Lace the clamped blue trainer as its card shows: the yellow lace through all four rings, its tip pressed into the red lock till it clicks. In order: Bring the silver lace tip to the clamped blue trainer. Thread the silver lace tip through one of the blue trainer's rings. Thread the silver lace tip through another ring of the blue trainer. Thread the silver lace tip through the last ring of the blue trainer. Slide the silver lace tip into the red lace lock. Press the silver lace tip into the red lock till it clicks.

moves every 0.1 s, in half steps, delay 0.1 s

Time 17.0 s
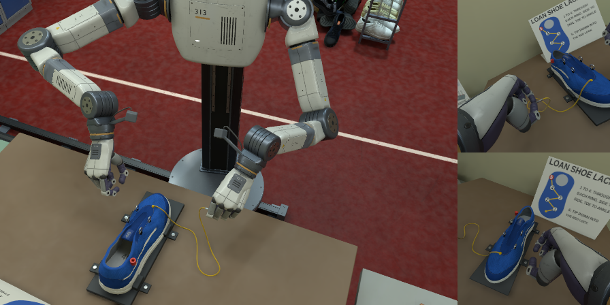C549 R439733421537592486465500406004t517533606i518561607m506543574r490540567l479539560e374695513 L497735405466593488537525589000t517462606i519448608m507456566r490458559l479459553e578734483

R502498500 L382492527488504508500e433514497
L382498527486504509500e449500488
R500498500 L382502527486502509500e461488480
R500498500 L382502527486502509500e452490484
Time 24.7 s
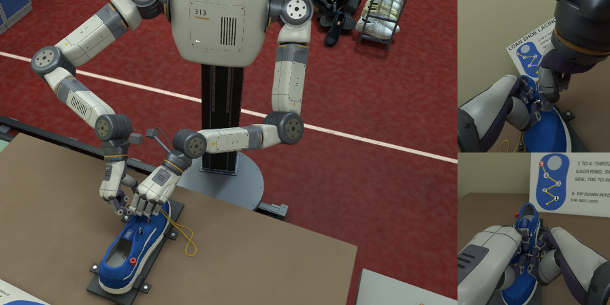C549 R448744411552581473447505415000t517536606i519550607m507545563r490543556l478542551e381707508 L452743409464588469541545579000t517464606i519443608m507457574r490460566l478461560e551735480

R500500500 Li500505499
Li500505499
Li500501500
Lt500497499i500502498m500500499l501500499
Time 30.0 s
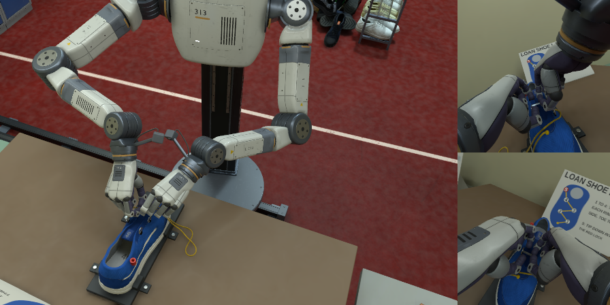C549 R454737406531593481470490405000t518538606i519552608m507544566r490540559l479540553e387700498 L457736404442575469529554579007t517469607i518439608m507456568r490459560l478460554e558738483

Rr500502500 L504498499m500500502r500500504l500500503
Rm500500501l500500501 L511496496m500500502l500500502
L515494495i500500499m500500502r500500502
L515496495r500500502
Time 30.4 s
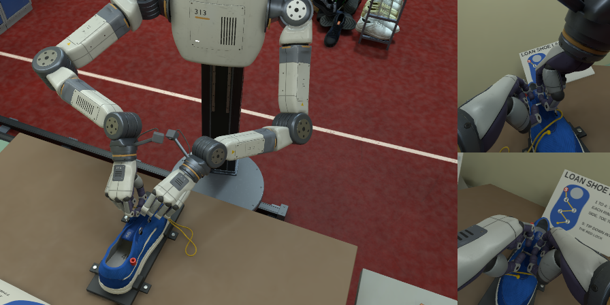C549 R454737406531593481470490405000t518538606i519552608m507544566r490542559l478541553e387700498 L458735404442575469529554579005t517468607i518439608m506456572r490459564l478460558e558738483

R500500498500502508500 L514498493499498504500m500500502l501500501
R499500496501502516500 L514500491498496508500r500501501
R499498494503504527500 L518500483497492514500
R497498493503504535500 L523504478496490520500
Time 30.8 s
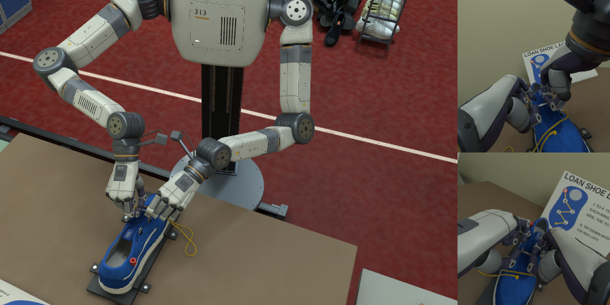C549 R453738405525595481470489405000t518538606i519552608m507544566r490542559l478541553e388699497 L461735402440573468526556579005t517468607i518439608m506456574r490460566l479460559e560738483

R497498493502504539500 L522516480496490520500
R497500493502504539500 L517528487497492514500
R499508494502504531500 L507530493
R501516496500504518500 L503524496
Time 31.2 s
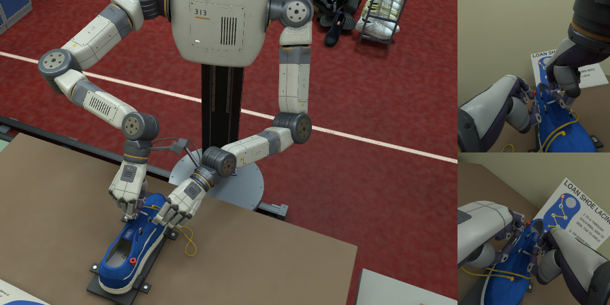C549 R452738404503598482470484406000t518538606i519552608m507544566r490542559l478541553e393696490 L464737399435566463516559579005t517468607i518439608m506456574r490460566l479460559e559742488

R500516498500502508500 L500512500
hold
hold
hold
hold
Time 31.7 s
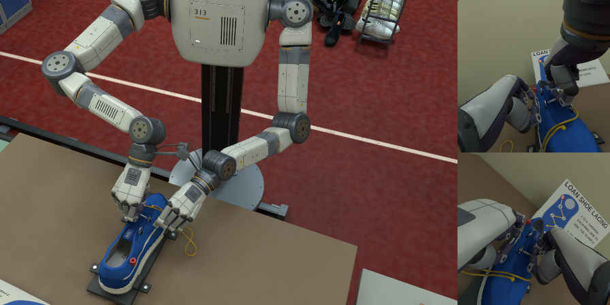C549 R451740404494598483470482406000t518538606i519552608m507544566r490542559l478541553e396696488 L465740398434566463514559579005t517468607i518439608m506456574r490460566l479460559e559743490

R505502497498500498500 L496502501
R511504494499500496500 L489504502498498500500
R518504493 L485508505
R518504493 L483508505
R518504493 L485506505500498498500
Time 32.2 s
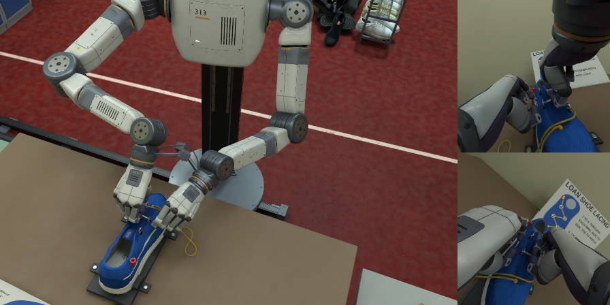C549 R453740403496598483470482406000t518538606i519552608m507544566r490542559l478541553e397696488 L463741399435565462514560579005t517468607i518439608m506456574r490460566l479460559e557744491

R518504493 L487504504
L493504503500498500500
R504502499
Lt501500500
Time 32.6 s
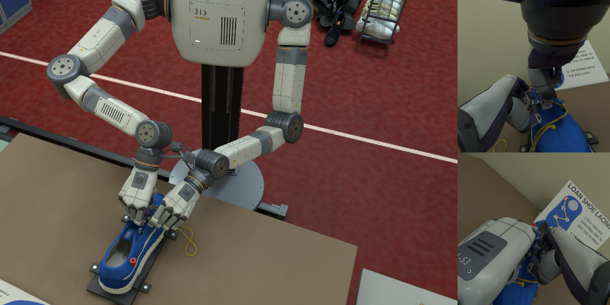C549 R456741402496598483470482406000t518538606i519552608m507544566r490542559l478541553e400697486 L461741399436566461514560579005t517467606i518439608m506456574r490460566l479460559e554745492

Lt500496500i500505500
L498502500
Li500505500
Li501505500
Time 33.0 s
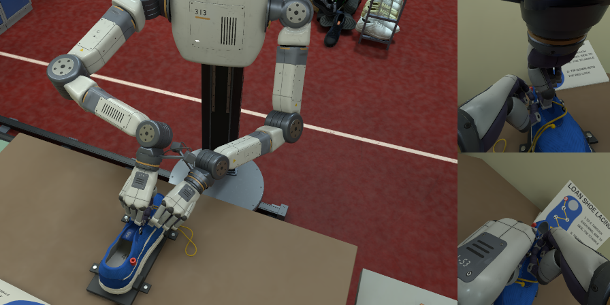C549 R456741402496598482470482406000t518538606i519552608m507544566r490542559l478541553e400697486 L461742400436566461513560579000t517464606i518442608m506456574r490460566l479460559e554745492

Lt501499500i501505500
Lt501498500i501505500
Lt501501499i500501499
Lt501499498i500502498m500500498r500500498l500500499
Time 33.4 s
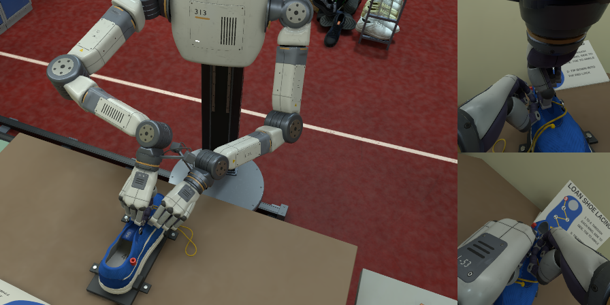C549 R456741402496598482470482406000t518538606i519552608m507544566r490542559l478541553e400697486 L461742400436566461513560579000t517463606i519447608m506456574r490460566l479460559e553745493

Lm500500497r500500497l500500497
Lt500497499i500503499m500500497r500500497
Rm500500501r500500501 Lt500496499m500500497r500500497l500500498
Rt500501499i500500499m499500502r500500502l500500502 Li501504498m500500497r500500497l500500498
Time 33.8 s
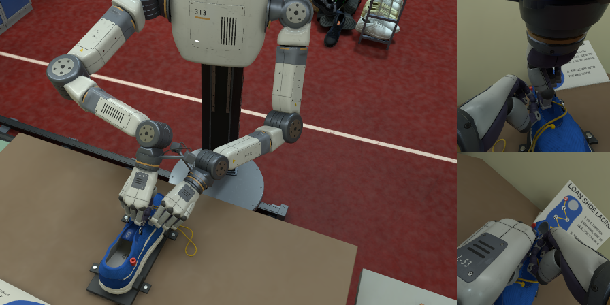C549 R456741402496598482470482406000t518538606i519552608m507544566r490542559l478541553e400697486 L461742400436566461513560579000t518463605i519448607m506456571r490460563l479460557e553745493

Rt500497500i499505500m499501504r499500503l500500503 Lt501494498i501505497m500500497r500500497l500499498
Rt500495501i499509500m500500504r500498506l501498505 Lm500500497r500500497l501499498
Rt500495500i499508500m500501504r500498504l501498503 Li501506497m500500497r500499497l501499498
Rt500497500m500500502r500499503l501499503 Lm500500497l500499498
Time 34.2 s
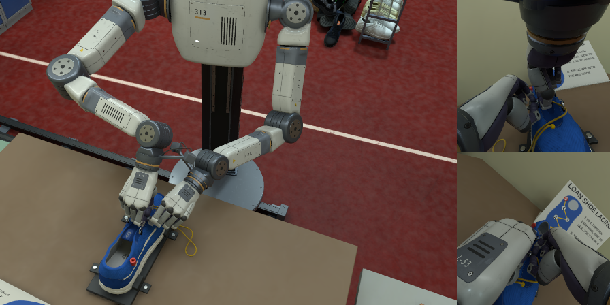C549 R456741402496598482470482406000t518535606i518557608m506544570r490541563l478540557e400697486 L461742400436566461513560579000t518463606i519448608m506456568r490460560l479460554e553745493

Rt500499500m500500502l500500501 Lm500500497l500500498
Lr499499498l500499498
Rm500500502 L500500500m500499498l500499499
L509502498
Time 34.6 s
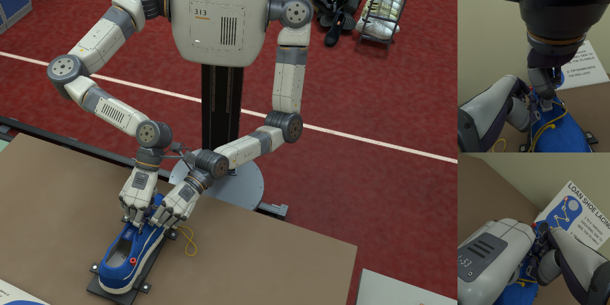C549 R456741402496598482470482406005t517533606i518561608m506544573r490540566l479539559e400697486 L461742400436566461513560579000t518463606i519448608m507456564r490459558l479459552e553745493

Rm500499501 L518504493r500498499
L529506489499500496500t500495498i501505497e531492490
R500498500 L535504487496500491500t500497499i501503498m500500501r500499500e538488485
R500496500 L540496486492500480500m500501502r500500502l500501501
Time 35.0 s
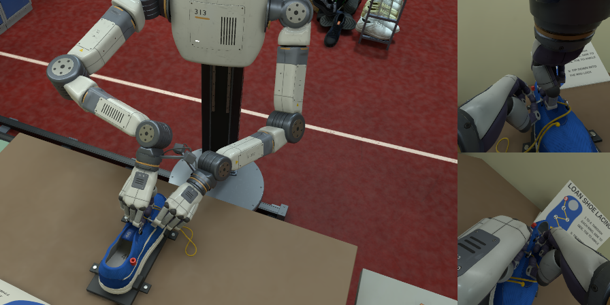C549 R456741402496598482470482406005t517533606i518561608m506543574r490540566l479539559e400697486 L463742398436566461514560579000t518463606i519448608m507455563r490457556l478458551e556745492

R498490500 L539486487490500469500m500501503r500501502l500501502
R496482501 L537480487487500461500r500501502
R493474503 L539482487487500461500
R491470504498500498500 L553484482490500469500
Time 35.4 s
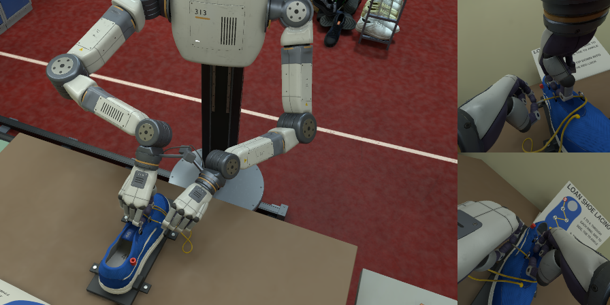C549 R456739402496598482470482406005t517533606i518561608m506543574r490540566l479539559e400696486 L471741396448573456524562575000t518463606i520448608m507456566r490458558l478459553e564741487

R485470505499500494500 L570484475492500480500
R478474508500502490500 L590486469496500489500
R474482509503500486500 L598486467
R469488512504500482500 L603486464
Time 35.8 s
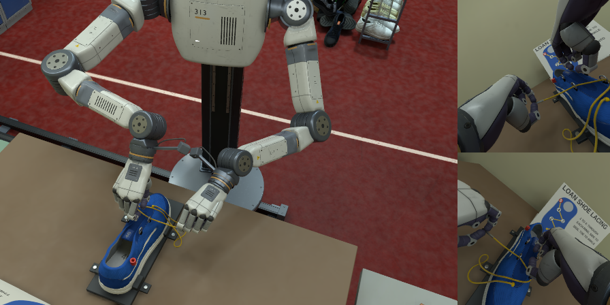C549 R454734403499598482469483406005t517533606i518561608m506543574r490540566l479539559e396694488 L484738391461578451534562571000t518463606i520448608m507456566r490458559l478459553e574735483

R465492511504500480500 L605486464
R465492513502502478500 L605486464
R465492511502500480500 L605486464e578442497
R465492513502500480500 L607486462
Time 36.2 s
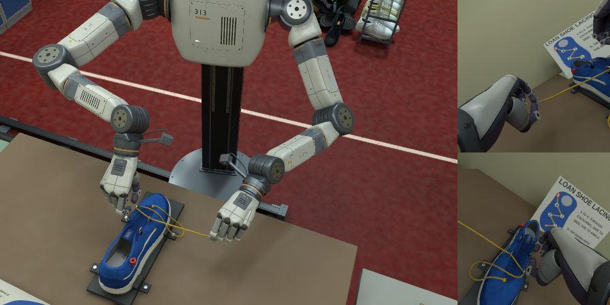C549 R448732405511598484467488406005t517533606i518561608m506543574r490540566l479539559e389693493 L504735384461578451534562571000t518463606i520448608m507456566r490458559l478459553e589727482

R465494511504500480500 L607488462
R463494513504502478500 L605486464
R465494511502500478500 L601488465
R467494512502500480500 L594488468
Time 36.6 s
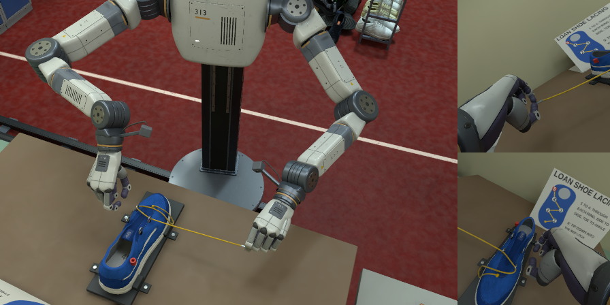C549 R442730408524596485465494406005t517533606i518561608m506543574r490540566l479539559e382694500 L524733376461578451534562571000t518463606i520448608m507456566r490458559l478459553e603714481

R469496510502500482500 L586490470
R478498508502500488500 L568490477e529414489
R487504505502500492500 L557492481e517448495
L531496490
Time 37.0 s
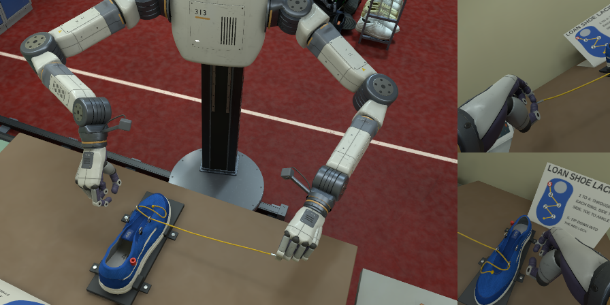C549 R437729410535593486465499406005t517533606i518561608m506543574r490540566l479539559e377694507 L539731370461578451535562571000t518463606i520448608m507456566r490458559l478459553e611698479

R498504500
hold
hold
hold
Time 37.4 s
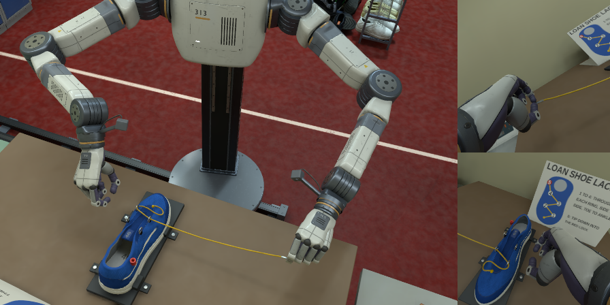C549 R436730410537592486465500406005t517533606i518561608m506543574r490540566l479539559e377694507 L545730368461578451534562571000t518463606i520448608m507456566r490458559l478459553e611696480

hold
hold
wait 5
L498500502
L483500505502500500500
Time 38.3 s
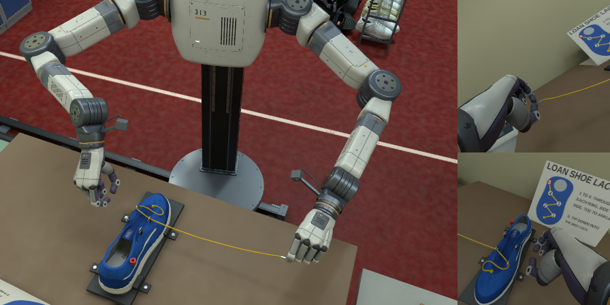C549 R436730410537592486465500406005t517533606i518561608m506543574r490540566l479539559e377694507 L545730368461578451534561571000t518463606i520448608m507456566r490458559l478459553e611696480

L464500509504500503500e493492493
L442498515505500503500e484528497
L429500518505500503500e476558499
L414498522507500504500e464568497
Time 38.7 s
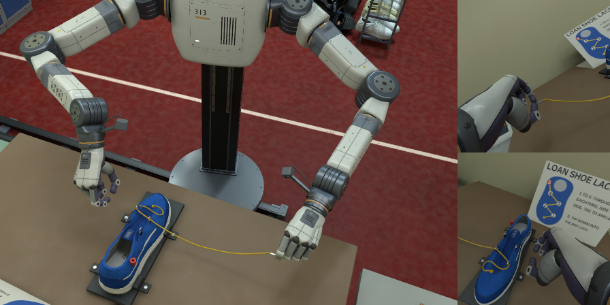C549 R436730410537592486465500406005t517533606i518561608m506543574r490540566l479539559e377694507 L537730371460579454534560573000t518463606i520448608m507456566r490458559l478459553e610696479

L399498525509500504500e453566491
L386498530509500504500e444562487
L383498532509498504500e438552483
L383498532509498504500
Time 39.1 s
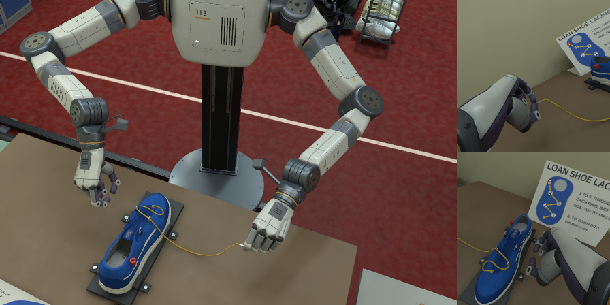C549 R436730410537592486465500406005t517533606i518561608m506543574r490540566l479539559e377694507 L518730376458580458532556576000t518463606i520448608m507456566r490458559l478459553e602709477

L382498531509500506500
L384498530509500506500
R500500500 L384498530511500504500
L382498531511500504500
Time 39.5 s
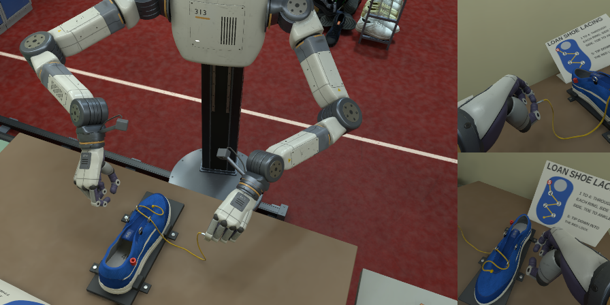C549 R436730410537592486465500406005t517533606i518561608m506543574r490540566l479539559e377694507 L495730383455581463530552580000t518463606i520448608m507456566r490458559l478459553e588717474

R500498500500500502500 L382500531509500504500e416516481
L385500534509500506500
L385500536509500504500
L389500543507500504500e422506491
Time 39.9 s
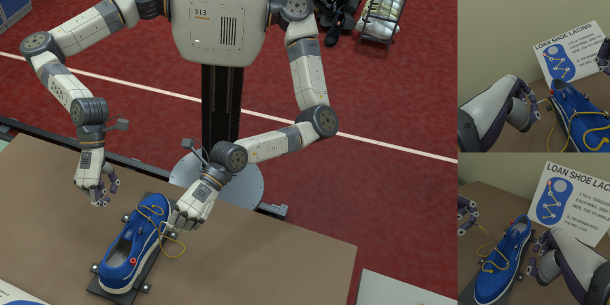C549 R436730410536592486465500406005t517533606i518561608m506543574r490540566l479539559e377694507 L475730389453582468529548583000t518463606i520448608m507456566r490458559l478459553e572720471

L390502551e426504493
L401502556502500500500
L411502558
L434502546
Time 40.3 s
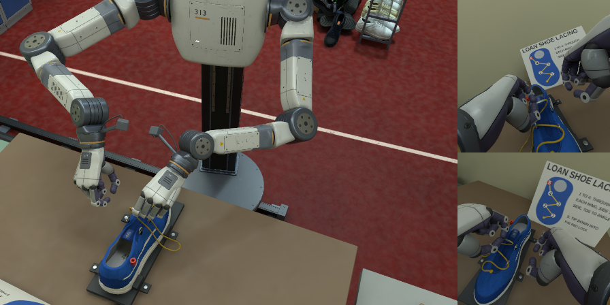C549 R436730410536592486465500406005t517533606i518561608m506543574r490540566l479539559e377694507 L453730400452583472528545585000t518463606i520448608m507456566r490458559l478459553e557722470

L454502534
L478502516
L491502506
hold
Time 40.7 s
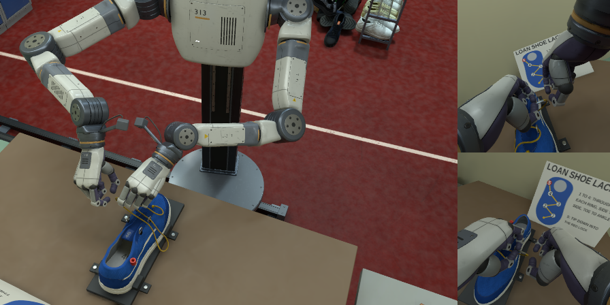C549 R436730410536592486465500406005t517533606i518561608m506543574r490540566l479539559e377694507 L445730406452583472528545585000t518463606i520448608m507456566r490458559l478459553e549724472

hold
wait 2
R511504496502502502500
R520506492503502507500
R526508491
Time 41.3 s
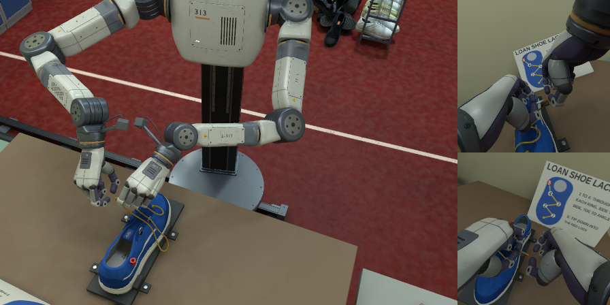C549 R436730410536592486465500406005t517533606i518561608m506543574r490540566l479539559e377694507 L444730406452583472528545585000t518463606i520448608m507456566r490458559l478459553e549724472

R522508492501500504500
R513506495
hold
hold
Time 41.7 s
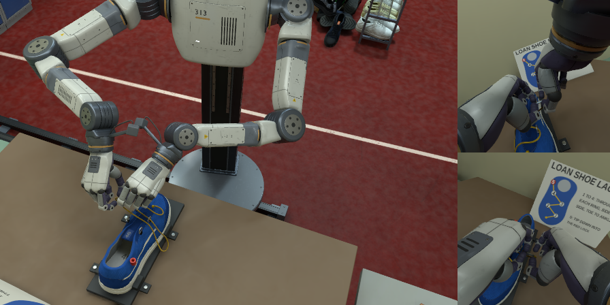C549 R440731409533594487464500407005t517533606i518561608m506543574r490540566l479539559e381695503 L445730406452583472528545585000t518463606i520448608m507456566r490458559l478459553e549724472

Rt500505500i501495500
hold
Ri500495500
Ri500495500
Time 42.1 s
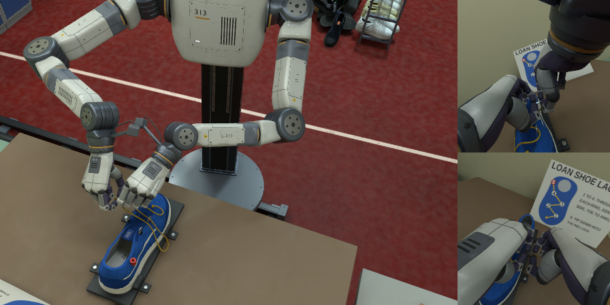C549 R440731408533594487464500407000t517536606i519558608m506543574r490540566l479539559e381695503 L444730406452583472528545585000t518463606i520448608m507456566r490458559l478459553e549724472

Ri500495500
Rt500502500
Rt500500499i500499499
Rt501504497i501495497m500500498r500500498l500501498
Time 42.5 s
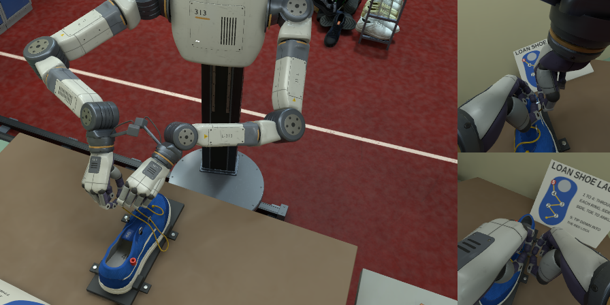C549 R440731409533594487464500407000t517537607i519553609m506543574r490540566l479539559e381695503 L444730406452583472528545585000t517463606i520448608m507456566r490458559l478459553e549724472

Rt501506496i502493496m500500497r500500497l501500497 Lt501497498m500500501r500500501l501501501
Ri501493497m500500497r500500497l501501497
Rt500503499i500496498m500500497r500500497l501501498 Lt501498499i500502499
Rt500504499i500496498m500500497r500500497l500500498 Lt500499500i500501500r500500499l500499500
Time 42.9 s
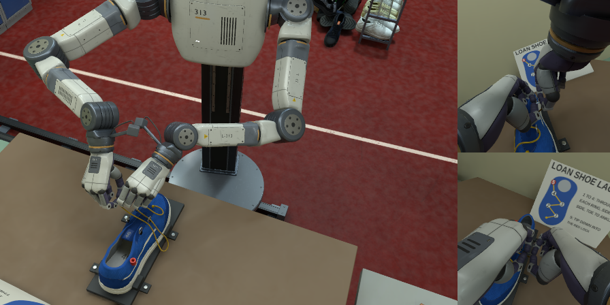C549 R440731408533594487464500407000t518538606i520552608m507543572r490540563l479539557e381695503 L444730406452583472528545585000t518463606i520448608m507456566r490458559l478460554e549724472

Rt500505498i501495497m500500497r500500497l500500498 Lt500501500i500499500m500500499
Ri501494497m500500497r500500497l500500498 Lt500503500i500497500l500499499
Rt500504498i501496497m500500497l500501498 Lt500506501i500494500
Rt500503499i500497498m500501498r500501499 Lt500504500i499492500m500500504r500501503l500500502
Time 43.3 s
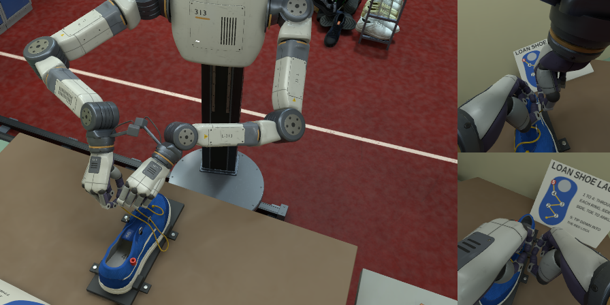C549 R440731409533594487464500407000t518538606i519552608m507543567r490540559l479540554e381695503 L444730406452583472528545585000t518464606i520447608m507456566r490458559l478459553e549724472

Ri501497498r500502500 Lt500501500m500500506r500502503l500501502
Rm500501500l500500501 Lm500500506r500502504l501502503
Rm500500501 L502500500i499499500m500500504r500501503l501502503
L506498499
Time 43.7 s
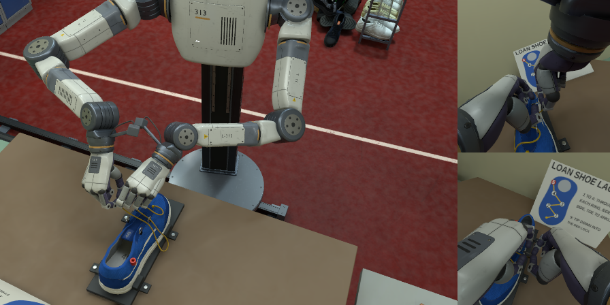C549 R440731409533594487464500407000t518538606i519552608m507544566r490542559l478541553e381695503 L444730406452583472528545585004t518467607i519439608m507456572r490460562l478460555e549724472

L511496496r500500502l500500502
L513496495l500500502
L514496493m500500501r500499501
R499506496498500498500 L514500491497500493500r500499501
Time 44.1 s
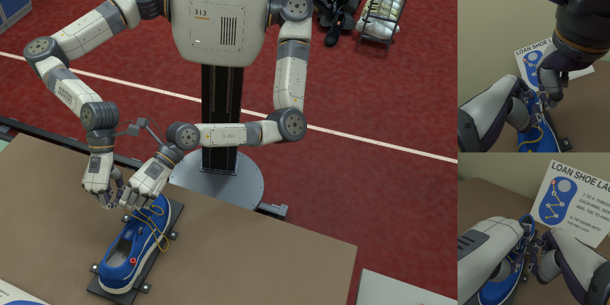C549 R440731409533594487464500407000t518538606i520552608m507544566r490542559l478541554e381695503 L446730406452583472528545585004t518467607i518439608m507456573r490461565l479461559e550724472

R498514491499500496500 L513502484495500485500
R493526484498500489500 L513508474491502476500
R492534478496500487500 L515512466490502469500
R491542476495500485500 L517520467488502467500
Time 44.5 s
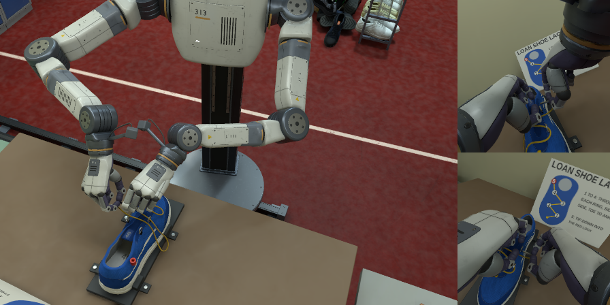C549 R440734407536592487464500407000t518538606i520552608m507544566r490542559l478541554e381696503 L449730403459586469532545583004t518467607i518439608m507456574r490460566l479461559e551721470

R494540478495500487500 L516526471490500469500e495472485
R497534485496500491500 L511534484494500480500
R502522492 L504528493
R502512498 L500522500
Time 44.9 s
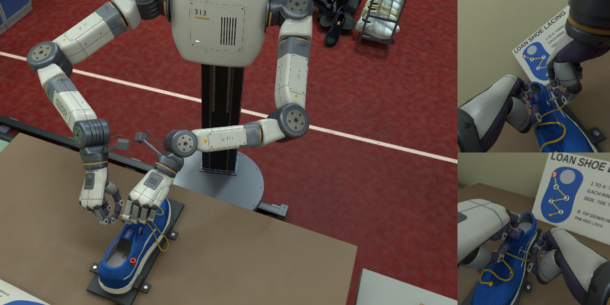C549 R439741403544589484464500407000t517538606i520552608m507544566r490542559l478541554e381700504 L452735397475590463541544580004t518467607i518439608m507456574r490460566l479461559e550717467

hold
hold
R500500500
hold
hold
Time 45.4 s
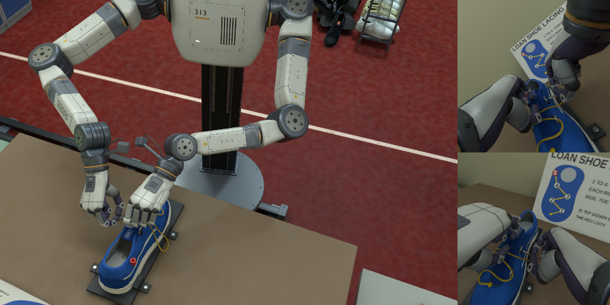C549 R439743403544588483464500407000t517538606i520552608m507544566r490542559l478541554e382701504 L452738397475590463541544580004t518467607i518439608m507456574r490460566l479461559e550718468

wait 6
R502498500503502505500 L498502502
R502496498504504509500 L495502503502502502500
R509494498506506511500 L491504504503504507500
R511492496504506509500 L489506502504504509500
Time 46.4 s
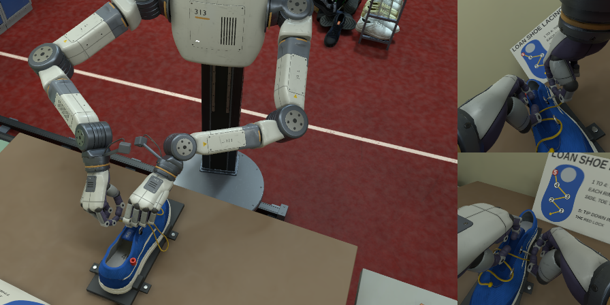C549 R439742403541590484463501407000t517538606i520552608m507544566r490542559l478541554e382701503 L452738397475590463541544580004t518467607i518439608m507456574r490460566l479461559e550718468

R515492495 L489508504505504507500
R518494493502500502500 L487506504503504507500
R518496493 L489504504503504507500
R515496495 L491504504
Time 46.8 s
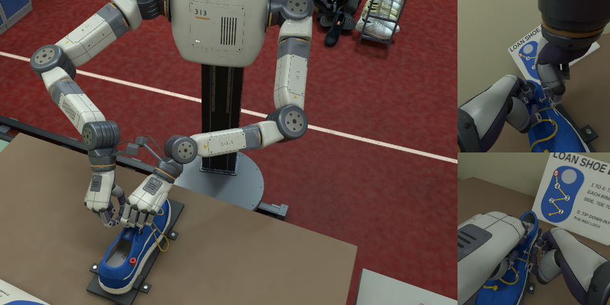C549 R442741402537592485461501408000t517538606i520552608m507544566r490542559l478541554e385700500 L450739398470589467542544580004t518467607i518439608m507456574r490460566l479461559e549719468

R511498496 L495502503502502502500
L498502502
hold
Lt500495500i501505500
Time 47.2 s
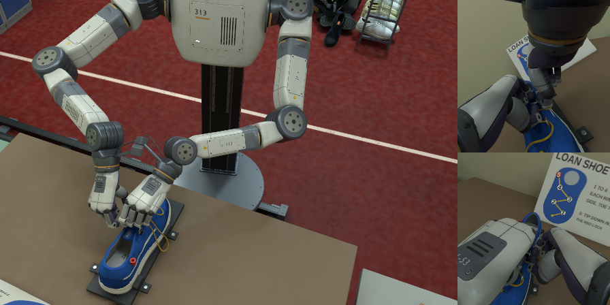C549 R444740401537592486461501408000t517538606i520552608m507544566r490542559l478541554e386700498 L448740398467589468542544579004t518467607i518439608m507456574r490460566l479461559e549719469

hold
Li501505500
Li501505500
Lt499504500i500505500
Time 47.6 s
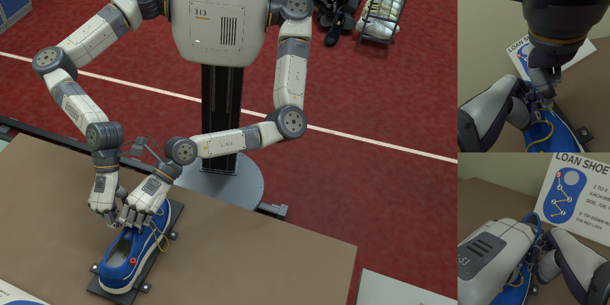C549 R444740401537592486461501408000t518538606i520552608m507544566r490542559l478541554e386700498 L448740398467589468542544579000t518463607i519444608m507456574r490460566l479461559e549719469

Li500505499
Lt500500499i500502499
Lt501495498i501503498m500500498r500500499l500500499
Li501503498m500500497r500500497l501500497
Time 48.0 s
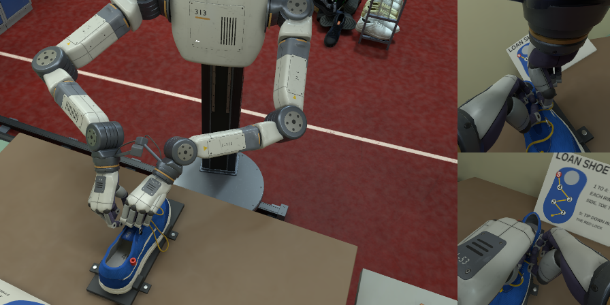C549 R444741401537592486461501408000t517538606i520552608m507544566r490542559l478541554e386700498 L448740398467589468542544579000t517465606i519448608m507456574r490460566l479461559e549719469

Lt500496498m500500497
Rm500500501r500500501 Lt500495498i500504498m500500497r500500497l501500497
Rt501501499i500499499m500500502r500500502l501500501 Li500505497m500500497r500500497
Rt500497499i499505499m500500505l501498503 Lt501494497m500500497l500500498
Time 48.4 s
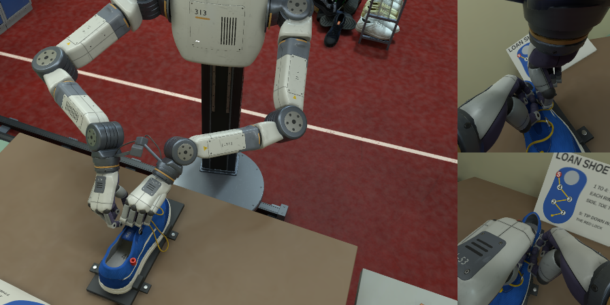C549 R444741401537592486461501408000t517538606i520552608m507544567r490542559l478541554e386700498 L448740398467589468542544579000t518463606i519448608m507456570r490460562l479461556e549719469

Rt500495500i499509499m499500506r500497504l500499503 Li501506497m500500497r500500497l500500498
Ri499508500m500500502r500498504 Lm500500497l500499498
Rm500500502r500499504l500500502 Lt500493497m500500497r500499497l500499498
Rm500500502 Li501506496m500500497l500499498
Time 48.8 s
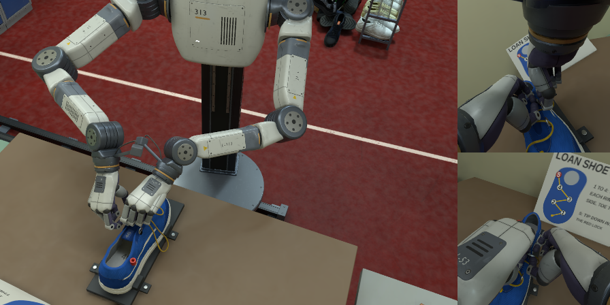C549 R444740401537592486461501408003t517534606i518560608m506544572r490540564l478539557e386700498 L448740398467589468542544579000t518463606i519449608m507456566r491460559l479460553e549719469

R498494502l500500502 L509498498
R496486501 L518494493500500502500m500499498r499499499l500499499
R496474499498500502500 L529490487499500504500
R499468496496498501500l501500501 L529486486500500510500
